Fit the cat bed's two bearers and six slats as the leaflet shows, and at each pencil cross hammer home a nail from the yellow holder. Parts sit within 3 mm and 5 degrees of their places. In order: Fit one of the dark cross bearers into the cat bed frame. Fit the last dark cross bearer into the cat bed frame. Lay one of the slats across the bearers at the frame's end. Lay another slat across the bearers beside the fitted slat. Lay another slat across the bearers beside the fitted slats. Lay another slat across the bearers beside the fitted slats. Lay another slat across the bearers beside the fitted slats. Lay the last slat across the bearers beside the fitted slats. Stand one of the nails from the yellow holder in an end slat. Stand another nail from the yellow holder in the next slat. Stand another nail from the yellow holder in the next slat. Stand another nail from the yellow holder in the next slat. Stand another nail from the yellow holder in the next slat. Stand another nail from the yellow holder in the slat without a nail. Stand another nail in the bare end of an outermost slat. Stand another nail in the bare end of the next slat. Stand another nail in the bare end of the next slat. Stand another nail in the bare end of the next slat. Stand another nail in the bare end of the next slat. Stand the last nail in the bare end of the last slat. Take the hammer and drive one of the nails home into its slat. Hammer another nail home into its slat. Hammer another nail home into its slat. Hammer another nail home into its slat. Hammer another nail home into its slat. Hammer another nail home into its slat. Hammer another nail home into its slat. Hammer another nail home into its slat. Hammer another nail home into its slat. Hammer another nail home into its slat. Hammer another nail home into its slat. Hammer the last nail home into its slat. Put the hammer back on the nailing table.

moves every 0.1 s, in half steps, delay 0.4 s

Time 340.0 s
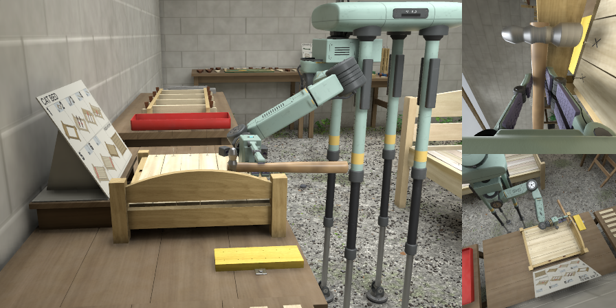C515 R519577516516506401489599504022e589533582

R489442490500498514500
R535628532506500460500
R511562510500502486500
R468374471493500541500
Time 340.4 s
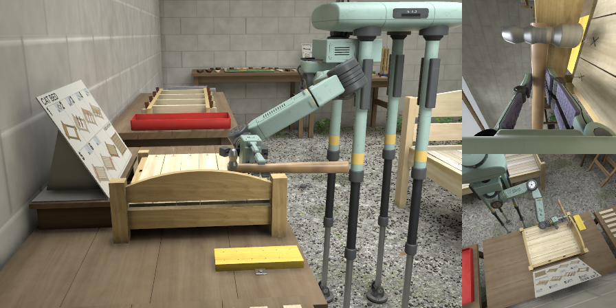C515 R519577516516506401489599504023e590534582

R491446491502498512500
R533628532506500460500
R511562510501502484500
R468376473494500540500
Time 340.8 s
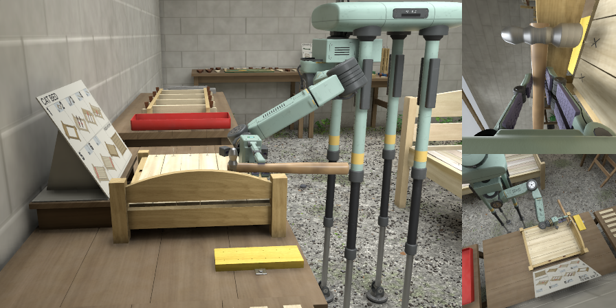C515 R519577516516506401489599504022e590534582

R491442493500498514500
R535632534506500460500
R511568510501502484500
R468376471494500540500e517466509
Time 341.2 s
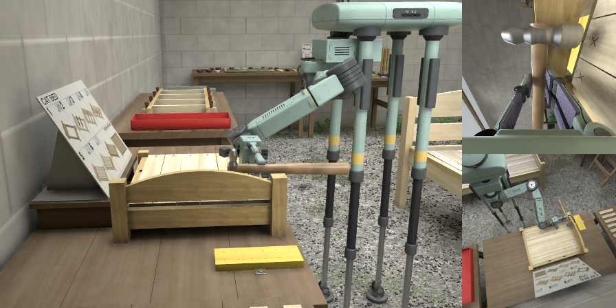C515 R519577515516506401490599504023e589534582

R491446493500498514500
R535632532506500460500
R511568510501502484500
R466362470493500541500
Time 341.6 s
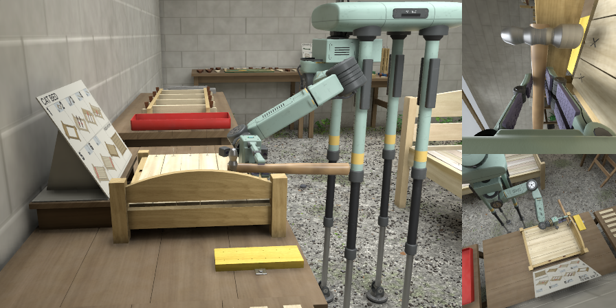C515 R519577515516506401489599504023e589533582

R480374489500500524500
R517530531507500471500
R523606534505502458500
R510566516501500482500
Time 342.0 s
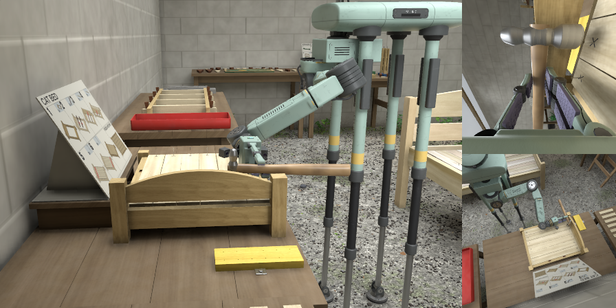C515 R519578515516505401489599504023e589534582

R505526505
hold
hold
hold
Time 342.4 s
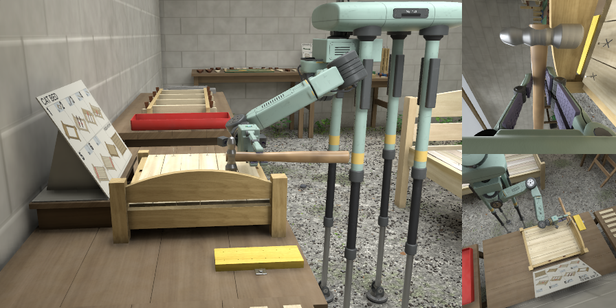C515 R520578519516506402499600506022e590529583

hold
R514498502500498500500
R528500504500496500500
R548500506498492500500
R560500505498490500500
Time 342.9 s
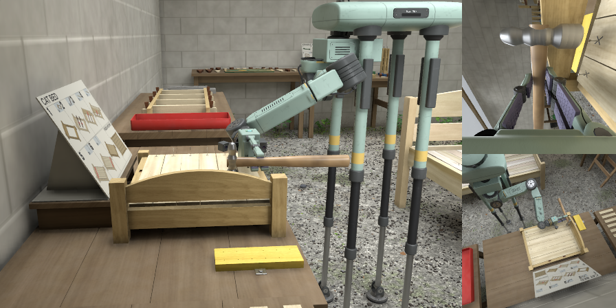C515 R520580519517507402499600507022e589531583

R558500505500490500500
R540498504500492500500
R520498503
hold
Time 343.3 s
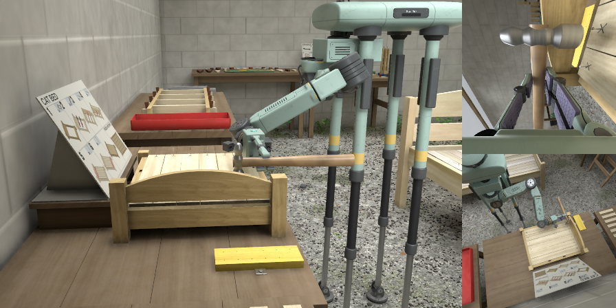C515 R525580520519507402499600507022e592530583

hold
R553432486495498530500
R591392476494498548500e625450542
R539484486498498514500e539500508
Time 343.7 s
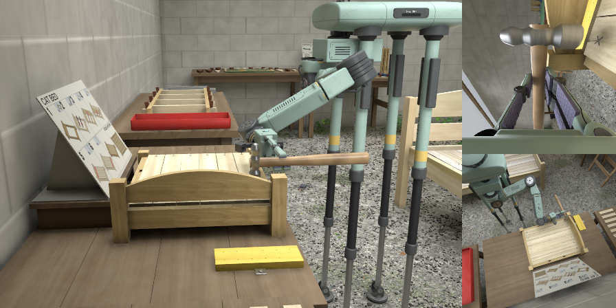C515 R534580521525507403499600507022e597529584

R434640508504498460500e390588456
R417638513503500458500e381578457
R514462500496500512500
R593352490501504545500
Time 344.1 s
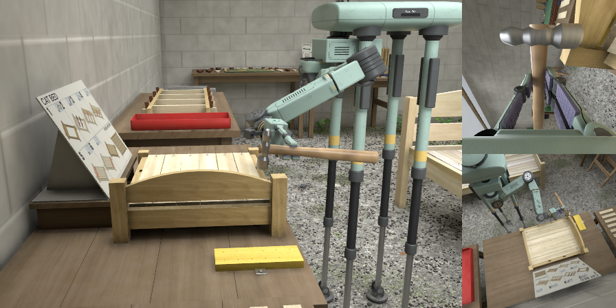C515 R543569518524510403483598505022e609524588

R535442495500502514500
R427628511509502459500
R417636513507502459500
R516460499498500512500
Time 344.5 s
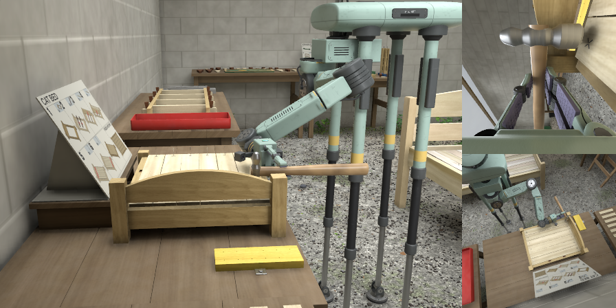C515 R537583519527507404493600505022e599532583

R590352492501504547500e640414551
R533444495500502512500e550470516
R431628511507502459500
R417636511507502459500
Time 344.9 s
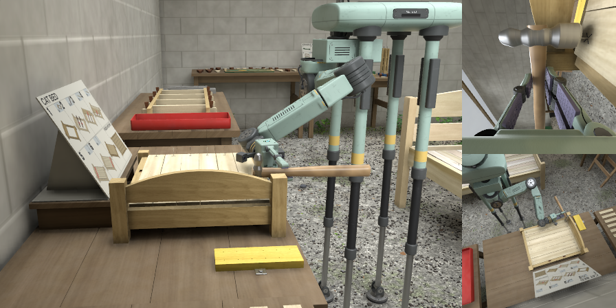C515 R534587518527504404499600504024e594534582

R518456499496500514500
R584354493501502545500
R525462498499500508500
R423644512503500454500
